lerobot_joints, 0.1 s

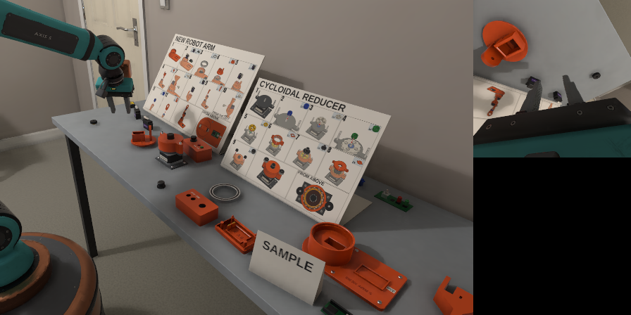R joints 14 -15 127 18 53 -53, 539 -63 106, 32 18 -93, -49 87 0, 42. Camera -304 -900 508, 81 36 -45, 43 -90 5
{"j1.pos": 14.1, "j2.pos": -14.8, "j3.pos": 126.5, "j4.pos": 18.1, "j5.pos": 53.5, "j6.pos": -52.7, "grip.pos": 38}

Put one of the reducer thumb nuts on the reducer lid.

{"j1.pos": 2.9, "j2.pos": -13.7, "j3.pos": 126.6, "j4.pos": 10.9, "j5.pos": 50.8, "j6.pos": -33.5, "grip.pos": 38}
